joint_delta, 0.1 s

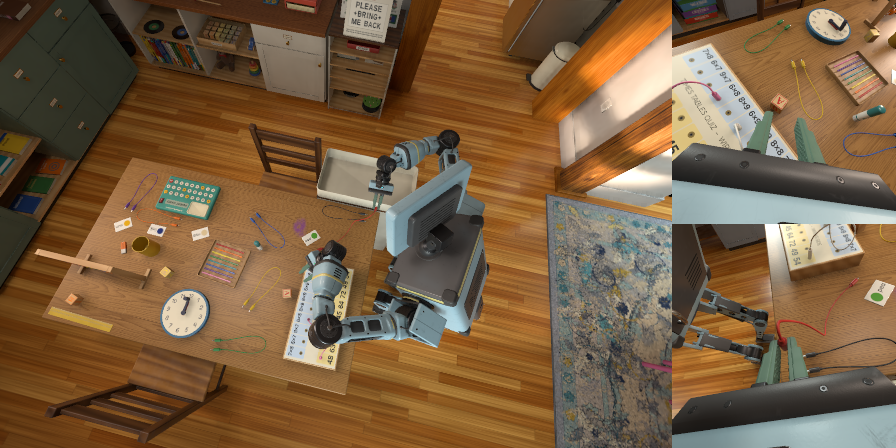R joints 129 70 -96 124 -49 63 -62, 381 -180 183, -20 68 -71, 96 28 0, 11. L joints 146 36 -114 118 -110 104 -46, 525 270 197, 39 59 -71, 84 -55 1, 32. Torso joints 331. Base. Camera 347 414 1417, 13 -32 -94, -89 -45 4

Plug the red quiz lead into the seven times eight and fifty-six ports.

R503465483458505493482489 L505411509459543497528500 B500500500
